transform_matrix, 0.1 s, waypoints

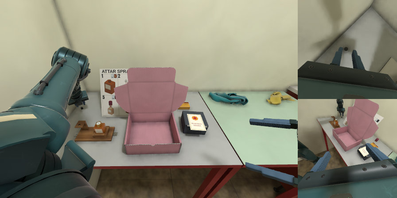R 404 -69 281, 9 89 -45, 92 10 39, 110. L 360 778 51, 20 47 -86, 92 -39 0, 30. Base. Head 34 36. Camera 101 50 555, 66 46 -59, 57 -82 0
right matrix: -0.393 0.915 0.092 0.404 0.447 0.102 0.889 -0.069 0.804 0.390 -0.449 0.281; gripper: 0.110
left matrix: 0.336 0.921 0.199 0.360 0.789 -0.390 0.474 0.778 0.514 -0.003 -0.858 0.051; gripper: 0.030
base: 0.000 0.000 0.000
head: 0.602 0.636

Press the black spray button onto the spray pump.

right matrix: -0.393 0.915 0.091 0.404 0.446 0.103 0.889 -0.069 0.804 0.390 -0.448 0.281
left matrix: 0.328 0.923 0.201 0.361 0.788 -0.384 0.482 0.786 0.522 0.000 -0.853 0.037
base: 0.000 0.000 0.001
